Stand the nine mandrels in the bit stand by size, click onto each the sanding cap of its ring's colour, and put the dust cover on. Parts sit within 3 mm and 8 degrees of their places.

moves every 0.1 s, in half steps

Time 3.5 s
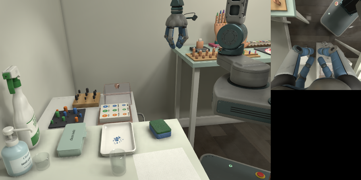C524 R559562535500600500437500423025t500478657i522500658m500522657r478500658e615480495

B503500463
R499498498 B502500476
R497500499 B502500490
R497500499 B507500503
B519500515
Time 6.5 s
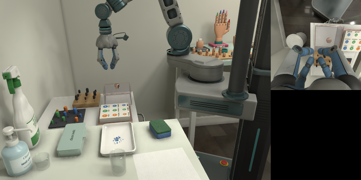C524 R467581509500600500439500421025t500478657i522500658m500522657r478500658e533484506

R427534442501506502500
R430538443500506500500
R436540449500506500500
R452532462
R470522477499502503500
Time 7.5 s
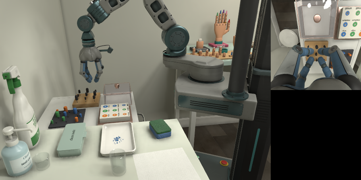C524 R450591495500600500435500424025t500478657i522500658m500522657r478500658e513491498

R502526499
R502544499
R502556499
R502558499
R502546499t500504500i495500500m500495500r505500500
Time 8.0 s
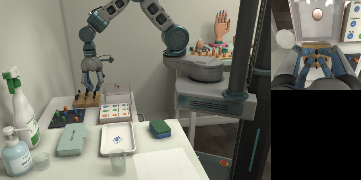C524 R450604495500600500435500424025t500478657i522500658m500522657r478500658e508495498

R502530499
R500518500t500505500i495500500r505500500
R500510500t500505500i495500500m500495500r505500500
Rt500504500i495500500m500495500r505500500
Rt500505500i495500500m500495500r505500500
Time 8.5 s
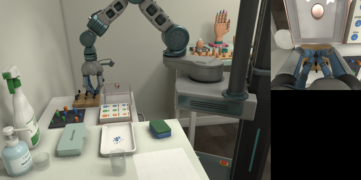C524 R450608495500600500435500424011t500485658i515500658m500515658r485500658e506497498

R500496500t500501500i498500499m500499499r502500499
R500486500t500504497i492500495m500493496r508500495
R500468500t500507495i487500492m500487493r513500492
R502440495t500509495i484500491m500485492r516500491
R505422485i485500492
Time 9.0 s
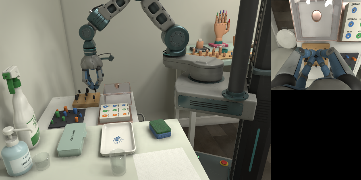C524 R450598494500600500435500424009t500486656i514500657m500514657r486500657e509494498

R514428458500498500500
R524448431
R531472412
R535490406
R535498404
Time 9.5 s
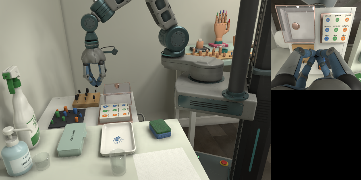C524 R458589474499600500436500424008t500486656i514500657m500514657r486500657e518487490

R533500405e511496466
R533502405e508498465
R535502406e505498462
R534510408500498500500
R529518417
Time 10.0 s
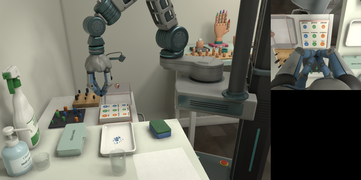C524 R467590449499600501436500423008t500486656i514500657m500514657r486500657e520486480

R520526444
R510526471
R504516492
hold
R500500500
hold
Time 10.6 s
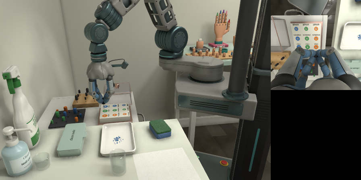C524 R469595443500600500436500423008t500486656i514500657m500514657r486500657e519487475

R500502500
R500510500
R500522500
R499532498
R499534498
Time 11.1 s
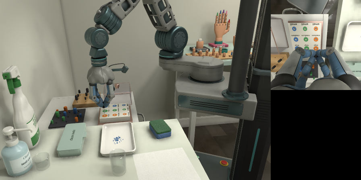C524 R469600443500600500436500423008t500486656i514500657m500514657r486500657e517488474

R500528500
R501518502
hold
hold
hold
R500508500
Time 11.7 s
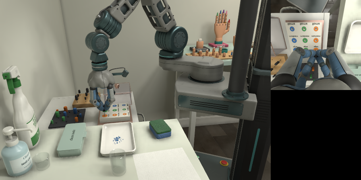C524 R469603443500600500436500423008t500486656i514500657m500514657r486500657e515490472

R500516500
R499516498
R499510498t500506497i489500494m500489494r511500494
R500504500t500502499i496500498m500496498r504500498
R500496500t500499500i501500500m500501500r499500500
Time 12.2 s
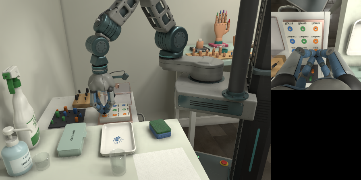C524 R469606443500600500436500423009t500486656i514500657m500514657r486500657e513491471

R500482500t500497500i503500500m500503500r497500500
R497468503t500495500i505500500m500505500r495500500
R482452520t500492501i508500500m500508500r492500500
R461446540499500498500t500495501i506500500m500506500r494500500
R443462560
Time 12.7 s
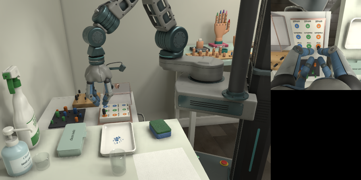C524 R465597447500600500436500423024t500478657i522500657m500522657r478500657e516489476

R430484571t500499500m500501500
R426496577
R426500577
R426500577501502502500
R426502577
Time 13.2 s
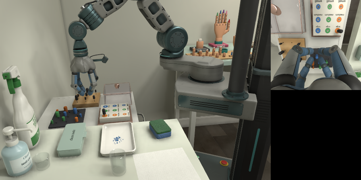C524 R446595466501600500436500423026t500477657i523500657m500523657r477500657e506494483

R427504574
R431506568
R449508551
R469510533
R486506514
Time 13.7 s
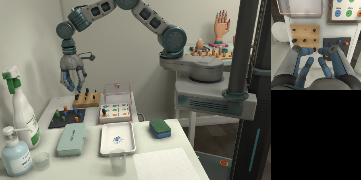C524 R430596482500600500436500423026t500477657i523500657m500523657r477500657e496502488

hold
R500500500
hold
R500502500
R499516498500502500500
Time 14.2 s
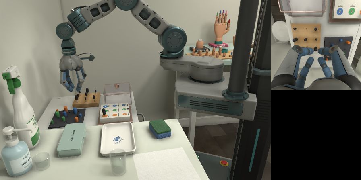C524 R430597482500600500436500423026t500477657i523500657m500523657r477500657e495502489

R499532498
R500546500
R500552500t500505500i495500500m500496500r505500500
R500542500
R500526500t500505500i495500500m500495500r505500500
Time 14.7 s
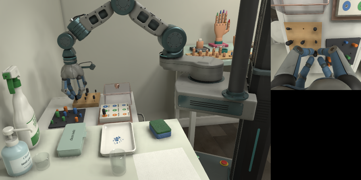C524 R430608482500600500435500424020t500481657i520500657m500520657r480500657e492507488

R502510499t500505500i495500500m500495500r505500500
R500502500t500505500i495500500m500495500r505500500
R500500500t500505500i495500500m500495500r505500500
R500498500i495500500m500498500r505500500
R500484500t500503498i495500497m500495497r505500497
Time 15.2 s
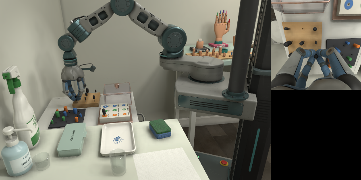C524 R430609482500600500435500424011t500486658i515500658m500516658r485500658e492507488

R502466499t500507496i489500494m500489494r511500494
R507436495t500510494i485500490m500484491r516500490
R517418487m500485492
R540428470i486500492r514500492
R565452450e559456491
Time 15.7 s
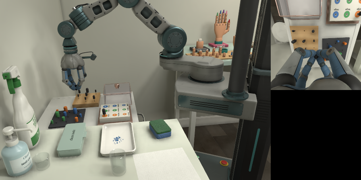C524 R434594479500600500435500424008t500487657i514500657m500515657r486500657e499498487

R580476438
R585490436499498498500
R584498434
R584502434
R583510437
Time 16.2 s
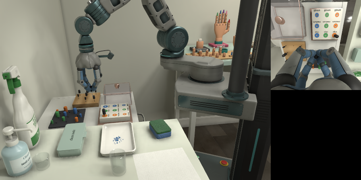C524 R456590462500600500436500423008t500487657i514500657m500515657r486500657e515489483

R577518444500498500500
R552526462
R527526479
R510518492
hold
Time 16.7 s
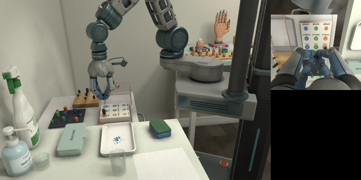C524 R468596453499600500436500423008t500487657i514500657m500515657r486500657e519487480

R500500500
hold
hold
hold
R500510500
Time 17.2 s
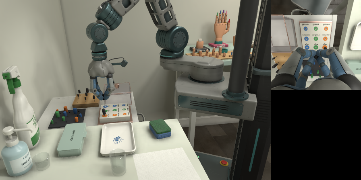C524 R468596453500600500436500423008t500487657i514500657m500515657r486500657e519487480

R500522500
R500532500
R499536498
R500528500
R500518500
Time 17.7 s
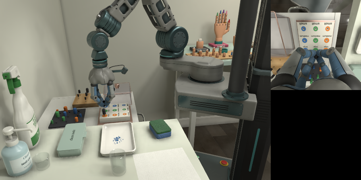C524 R468604453500600500436500423008t500487657i514500657m500515657r486500657e515489478

R500506500500500500500
R500502500
hold
hold
R501508502
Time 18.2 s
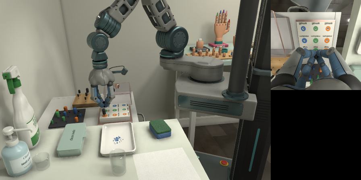C524 R468605453500600500436500423008t500487657i514500657m500515657r486500657e514490477

R501516502
R500516500
R500510500t500506497i490501495m500489494r511501494
Rt500502499i497500498m500496498r504500498
R500496500t500499500i501500500m500501500r499500500
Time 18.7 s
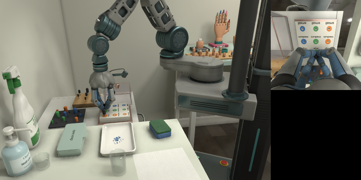C524 R468608453500600500436500423010t500486657i515500657m500515657r486500657e513491477

R500480500t500497500i503500500m500503500r497500500
R499464503t500495500i505500500m500505500r495500500
R486446525t500492500i508500500m500508500r492500500
R471440549i505500500m500505500r494500500
R458458575
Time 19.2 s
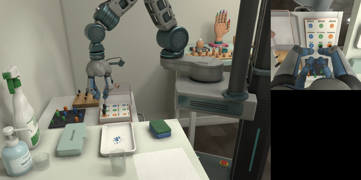C524 R464596460500600500437500423025t500478657i522500657m500522657r478500657e517488482

R450482589i501500500r499500500
R446496597
R444498597500502500500
R444500597
R444502597
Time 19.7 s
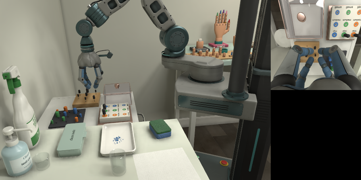C524 R449595486500600499436500423026t500477657i522500657m500523657r478500657e511491492

R446502595
R450504589
R461508568501502502500
R476512543
R488508519
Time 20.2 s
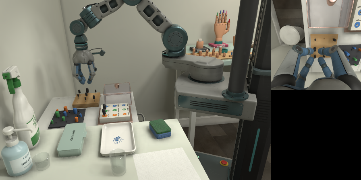C524 R439597504500600499435500424026t500477657i522500657m500523657r478500657e503498501

hold
hold
hold
hold
R502516499
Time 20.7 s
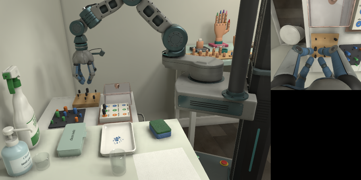C524 R438597504500600500435500424026t500477657i522500657m500523657r478500657e503498501

R502534499
R500548500
R501550502t500504500i496500500m500495500r505500500
R501540502
R500526500t500504500i496500500r505500500
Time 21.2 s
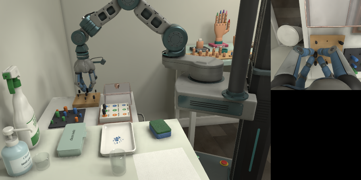C524 R439608504500600500435500424019t500481657i519500657m500519657r481500657e499502501

R500512500t500504500i496500500m500495500r505500500
Rt500504500i496500500m500495500r505500500
Rt500504500i496500500m500495500r505500500
R500496500t500505500i495500500m500495500r505500500
R500484500t500501499i497500498m500497498r503500498
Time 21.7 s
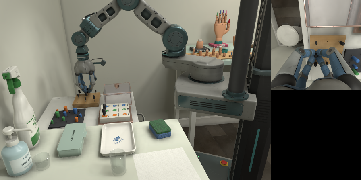C524 R439609504500600500435500424010t500485658i516500658m500515658r486500659e498503501

R501464497t500505497i492500495m500491495r509500495
R505436492t500508495i486500492m500486492r514500492
R513418482t500509495i485500492m500485492r515500491
R531428457i486500493m500486492
R548452429r514500492e549464476
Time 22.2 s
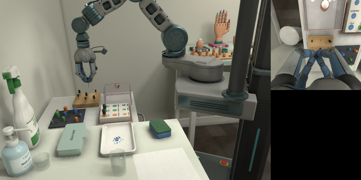C524 R443592497499600500435499424008t500486656i515500657m500513657r487500657e506495499

R558476414
R562492413
R563500411499498498500
R562502409
R560510414
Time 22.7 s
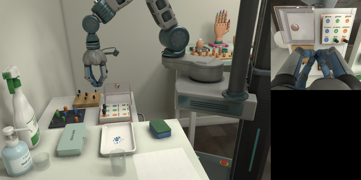C524 R460591474499600500436500423008t500486656i515500657m500513657r487500657e518487491

R554518422
R539524445499498498500
R521526471
R507520491
R501506497
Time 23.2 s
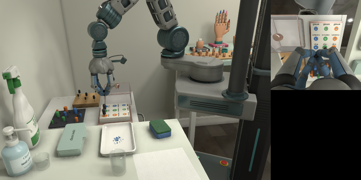C524 R467596464500600500436500423008t500486656i515500657m500513657r487500657e520486485

hold
R500500500
R500502500
R500510500
R500522500
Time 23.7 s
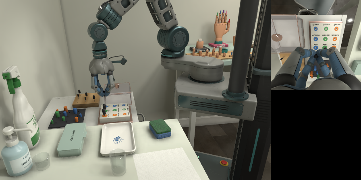C524 R467597464500600500436500423008t500486656i515500657m500513657r487500657e519487485

R500532500
R500534500
R500528500
R500518500
hold
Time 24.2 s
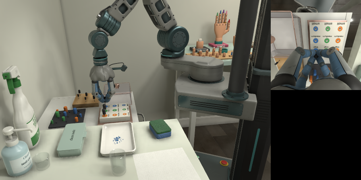C524 R467605464500600500436500423008t500486656i515500657m500513657r487500657e515489483

R500502500
hold
hold
R500508500
R500514500
R500516500
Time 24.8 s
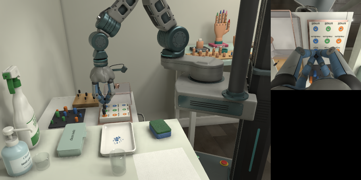C524 R467606464500600500436500423008t500486656i515500657m500513657r487500657e514490483

R500510500t500506497i489500494m500489494r510500494
Rt500502499i496500498m500496498r504500498
R500496500t500499500i501500500m500501500r499500500
R500486500t500497500i503500500m500503500r497500500
R499474503t500495500i505500500m500505500r495500500
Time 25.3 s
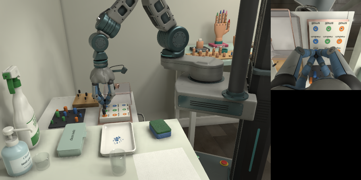C524 R467606464500600500436500423012t500484657i517500657m500515657r485500657e514490483

R490456512t500493500i507500500m500508500r492500500
R478444527t500495500i504500500m500506500
R462456548r496500500
R450478566
R444496572500502500500
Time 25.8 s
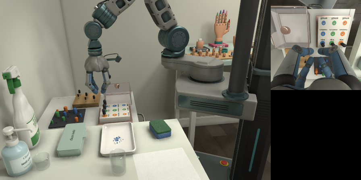C524 R459596473500600500436500423025t500478657i522500657m500522657r478500657e516488488

R448504566t500500501
R464510546500502500500
R478512527
R490508512503502501500
hold
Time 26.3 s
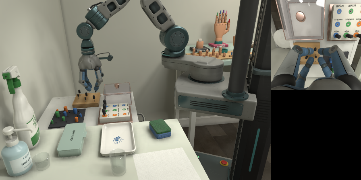C524 R451598484501600500435500424025t500477658i522500657m500522657r478500657e510492492

hold
hold
R500516500
R500532500
R502546499
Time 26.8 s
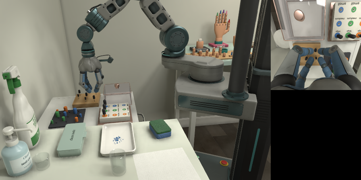C524 R451601484500600500435501424025t500478658i522500657m500522657r478500657e508493492

R502550499t500506499i496500500m500496500r504500500
R500542500t500506499
R500526500t500505500m500496500r504500500
R500512500t500504500i496500500m500496500r504500500
Rt500504500i496500500m500496500r504500500
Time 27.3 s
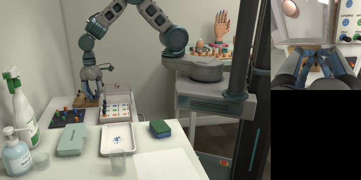C524 R451610484500600500435500424015t500484657i518500657m500518657r482500657e504497491

Rt500505500i496500500m500496500r504500500
R501496502t500504500i496500500m500496500r504500500
R501482502t500504500i496500500m500495500r504500500
R502464499t500499500i496500500m500501500r501500500
R505436492t500501499i499500500m500498499
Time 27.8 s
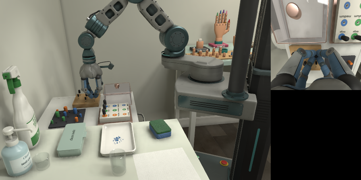C524 R451606484500600500435500424008t500488658i513500658m500515658r486500658e506495491

R512418481t500505497i495500497m500492496r507500496
R531428457t500509495i489500493m500486493r513500493
R549454431500498500500t500511494i485500491m500483491r516500491
R560478416t500510495i486500492
R563492411i487500493
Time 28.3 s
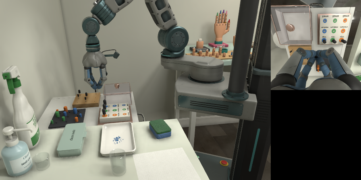C524 R460592471499600501435500424005t500489657i511500656m500513657r487500657e519487487

R563500411
R563502411499498498500e525492476
R560508414
R556516422
R539526445
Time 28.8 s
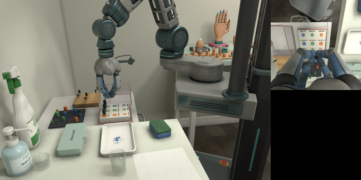C524 R477593448500600501436500423005t500489657i511500656m500513657r487500657e525484479

R521528471
R507518491
hold
hold
hold
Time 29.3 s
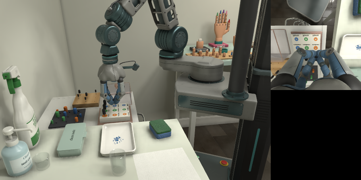C524 R480597444500600500436500423005t500489657i511500656m500513657r487500657e524485476

hold
hold
R500512500
R500524500
R500532500
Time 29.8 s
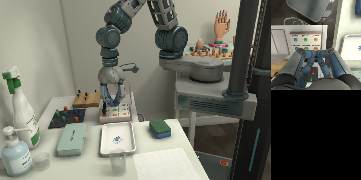C524 R480600444500600500436500423005t500489657i511500656m500513657r487500657e522486475

R500534500
R500528500
R500518500
hold
hold
